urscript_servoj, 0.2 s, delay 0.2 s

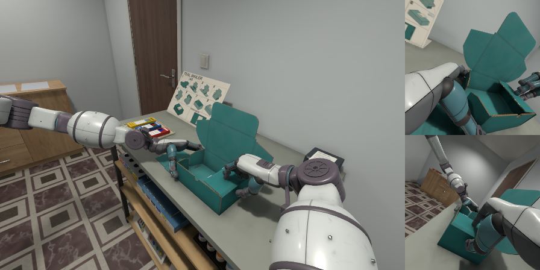R joints 63 35 -35 79 108 -76 -70, 741 -127 87, 0 46 -89, 0 89 46, 25, tips 22 28 153, 22 91 155, 8 55 93. L joints 62 50 -66 97 83 -9 46, 743 79 35, 5 -90 -44, -100 -3 -5, 119, tips 20 25 145, 30 -142 144, 7 -141 149. Torso joints 499. Base. Camera 346 -378 509, 61 63 -48, 74 -67 5
servoj([1.0930, 0.6037, -0.6049, 1.3864, 1.8872, -1.3339, -1.2242]) # right
rq_move(202) # right
set_thumb([0.022, 0.028, 0.153]) # right
set_index([0.022, 0.091, 0.155]) # right
set_middle([0.008, 0.055, 0.093]) # right
servoj([1.0856, 0.8743, -1.1506, 1.6979, 1.4463, -0.1523, 0.8111]) # left
rq_move(0) # left
set_thumb([0.020, 0.025, 0.145]) # left
set_index([0.030, -0.142, 0.144]) # left
set_middle([0.007, -0.141, 0.149]) # left
set_torso([0.499])
set_base([0.000, 0.000, 0.0000])

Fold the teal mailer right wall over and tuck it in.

servoj([1.0915, 0.6039, -0.6100, 1.3847, 1.8770, -1.3335, -1.2254]) # right
rq_move(204) # right
set_index([0.022, 0.088, 0.155]) # right
set_middle([0.008, 0.054, 0.092]) # right
servoj([1.0878, 0.8733, -1.1526, 1.6966, 1.4535, -0.1531, 0.8047]) # left
set_thumb([0.020, 0.022, 0.147]) # left
set_index([0.029, -0.138, 0.145]) # left
